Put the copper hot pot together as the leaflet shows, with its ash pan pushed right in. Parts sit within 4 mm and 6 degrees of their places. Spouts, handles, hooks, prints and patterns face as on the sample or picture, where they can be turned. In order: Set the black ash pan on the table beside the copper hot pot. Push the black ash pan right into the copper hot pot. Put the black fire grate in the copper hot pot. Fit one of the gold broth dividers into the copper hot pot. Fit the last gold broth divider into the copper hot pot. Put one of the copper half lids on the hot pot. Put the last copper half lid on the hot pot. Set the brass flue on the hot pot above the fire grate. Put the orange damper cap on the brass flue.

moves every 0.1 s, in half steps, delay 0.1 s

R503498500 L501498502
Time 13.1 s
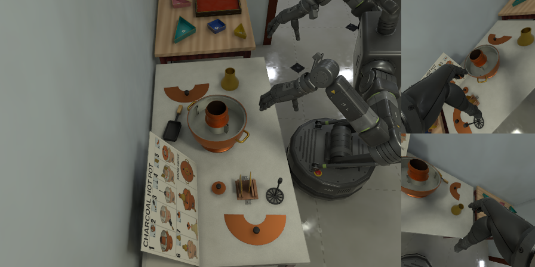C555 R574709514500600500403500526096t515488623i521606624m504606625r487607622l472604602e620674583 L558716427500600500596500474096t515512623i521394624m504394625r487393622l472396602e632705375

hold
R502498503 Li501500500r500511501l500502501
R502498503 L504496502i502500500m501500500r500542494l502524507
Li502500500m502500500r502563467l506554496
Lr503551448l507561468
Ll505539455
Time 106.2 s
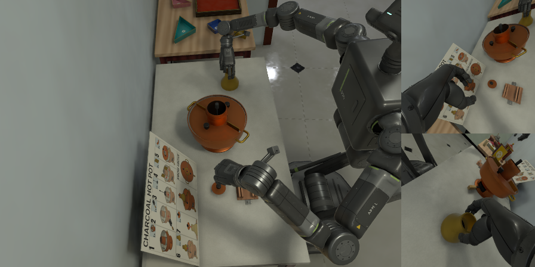C555 R521782540500600500504500400052t515513624i524580625m506580625r490540566l478539560e585707545 L512727362505600509577502436033t515477625i523430625m506430625r490459566l479461560e581724309

Rt500504500i500495500m501500500
Ri500499500m500498500
Rt501512498i500496499m500495498r500501498l501500498
R502496499t501519497i499492499m499490498r500500497
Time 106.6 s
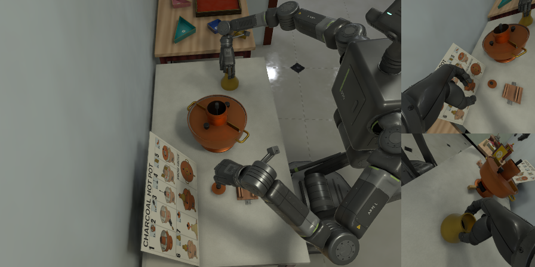C555 R521782540500600500504500400049t515514624i524577625m506578625r490540565l479539559e585707545 L512727362505600509577502436033t515477625i523430625m506430625r490459566l479461560e581724309

R502486499t501520496i499490498m500490497l501500497
R502470496t501521496i499489498m500488497r500500497
R500440490500504500500r500500497l501500497e518466516
R499418480500508500500r500500497
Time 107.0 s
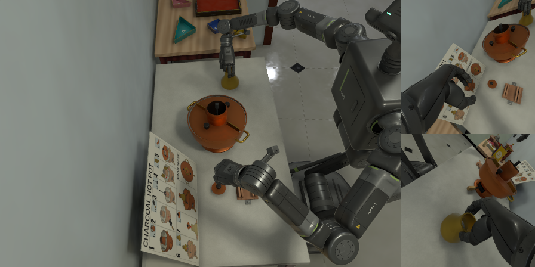C555 R521777540500600500503500400046t515516624i524576625m506578625r490540562l479539556e586704546 L512727362505600508577502436033t515477625i523430625m506430625r490459566l479461560e581724309

R493400459498512501500r500500497l500500498
R488398440498512501500r500500497l500500498
R484402426500510500500
R484408418500508500500r499501498l500501498
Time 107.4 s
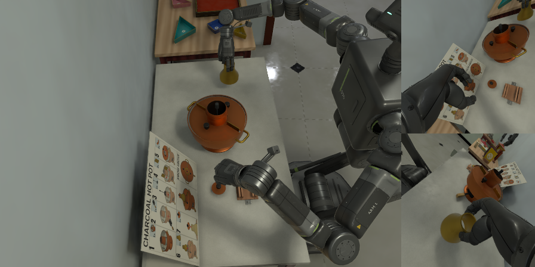C555 R519758529500600500495500400046t515515624i524576625m506577625r491540558l479539553e591696550 L512727362505600509577502436033t515477625i523430625m506430625r490459566l479461560e581724309

R483414414500506500500
R483418411500506500500e482476494
R484422408500506500500r500501499l500501499e477478490
R482422407498508501500e476476489
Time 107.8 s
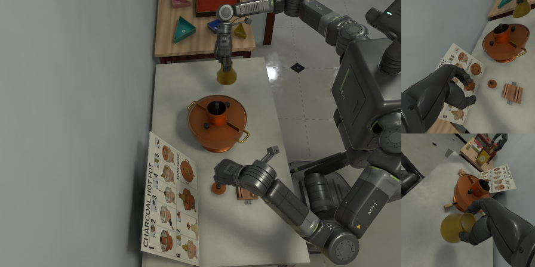C555 R515742511500600501491501400046t515515624i524576625m506577625r490541557l479540552e589692549 L512727362505600508577502436033t515477625i523430625m506430625r490459566l479461560e581724309

R481426405498508501500
R481424405500508500500r500502499l500501499
R483424404500508500500
R481426405500508500500
